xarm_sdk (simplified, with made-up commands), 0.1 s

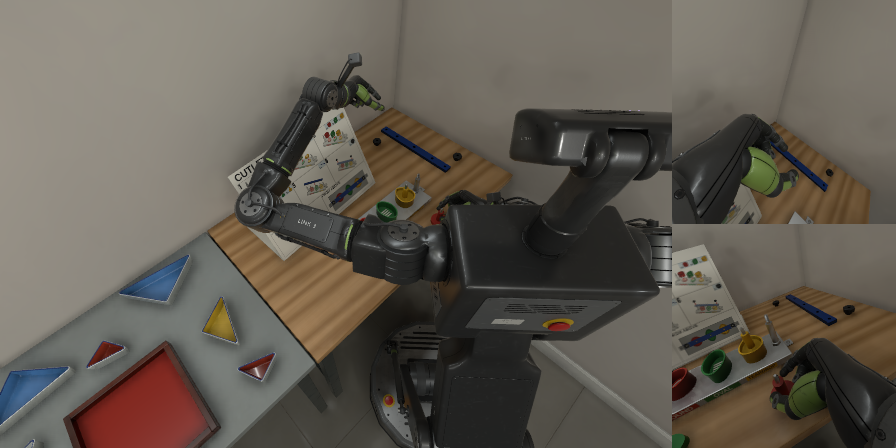R 354 52 44, -6 77 -63, 100 8 1, 14, tips 15 27 124, 15 67 126, 6 43 75, -10 40 66, -21 39 60. L 523 256 322, 14 -75 -64, -98 -18 -1, 18, tips 15 -24 124, 15 -70 126, 7 -44 74, -10 -40 66, -21 -39 59. Base. Camera -287 291 886, 58 8 -81, 6 -100 -6
right.set_servo_cartesian([354.3, 52.3, 43.8, 179.5, -50.7, 94.7])
right.set_gripper_position(120)
right.move_thumb(15.5, 26.7, 124.3)
right.move_index(15.4, 67.2, 125.6)
right.move_middle(6.4, 43.2, 74.7)
right.move_ring(-9.9, 40.3, 66.4)
right.move_little(-21.4, 39.1, 60.0)
left.set_servo_cartesian([522.9, 255.8, 322.1, -179.5, -50.0, -80.2])
left.set_gripper_position(155)
left.move_thumb(15.2, -24.1, 124.3)
left.move_index(15.3, -69.7, 125.8)
left.move_middle(6.6, -43.7, 74.5)
left.move_ring(-10.2, -40.2, 65.8)
left.move_little(-21.3, -39.5, 59.5)
base.move(0.0, 0.0, 0.0)

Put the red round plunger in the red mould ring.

right.set_servo_cartesian([354.3, 52.2, 43.9, 179.5, -50.7, 94.7])
right.set_gripper_position(76)
right.move_thumb(15.5, 30.6, 124.3)
right.move_index(15.4, 62.2, 125.6)
right.move_middle(5.5, 43.3, 74.5)
right.move_ring(-10.0, 40.4, 66.5)
right.move_little(-20.9, 39.8, 59.6)
left.set_servo_cartesian([523.0, 256.0, 321.9, -179.5, -49.9, -80.2])
left.set_gripper_position(153)
left.move_thumb(15.6, -24.7, 124.3)
left.move_index(15.9, -70.0, 125.7)
left.move_middle(6.6, -43.7, 74.7)
left.move_ring(-10.3, -39.9, 66.0)
left.move_little(-21.8, -39.6, 59.1)
base.move(0.0, -0.1, 0.0)
